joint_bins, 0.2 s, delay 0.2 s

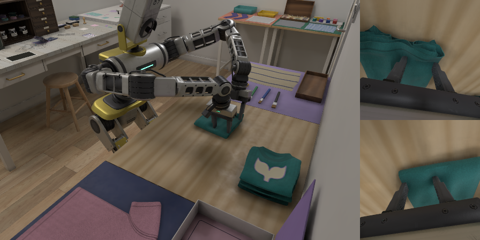R joints 105 6 -107 74 -67 69 -32, 481 55 30, 0 19 -98, -100 -9 -2, 54. L joints 119 45 -127 102 -64 56 138, 469 174 27, 9 -29 -95, 99 9 7, 54. Torso joints 239. Base. Camera 909 -738 660, -53 64 -56, 77 64 1

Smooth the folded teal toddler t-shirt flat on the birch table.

127 128 128 128 128 128 128 125 126 127 128 127 127 126 128 125 128 128 128 128
